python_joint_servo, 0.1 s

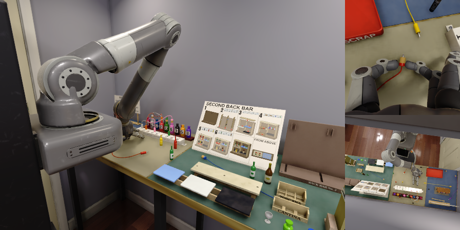R joints 5 59 41 131 20 -30 19, 419 364 871, 22 55 -81, 97 -23 11, 14, tips 0 -22 158, 30 119 162, 0 16 160, -30 124 157. Torso joints 861. Base. Camera -106 -501 1275, 73 64 -25, 66 -75 1
arm.servo_j([0.094, 1.035, 0.722, 2.283, 0.345, -0.524, 0.332])
arm.gripper.move(0.014)
arm.move_thumb(0.000, -0.022, 0.158)
arm.move_index(0.030, 0.119, 0.162)
arm.move_middle(0.000, 0.016, 0.160)
arm.move_ring(-0.030, 0.124, 0.157)
torso.move(0.861)
base.move(0.000, 0.000, 0.000)

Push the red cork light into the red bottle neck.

arm.servo_j([0.093, 1.039, 0.719, 2.280, 0.345, -0.529, 0.331])
arm.gripper.move(0.007)
arm.move_thumb(0.000, -0.018, 0.158)
arm.move_index(0.030, 0.124, 0.157)
arm.move_middle(0.000, 0.011, 0.160)
arm.move_ring(-0.030, 0.124, 0.158)
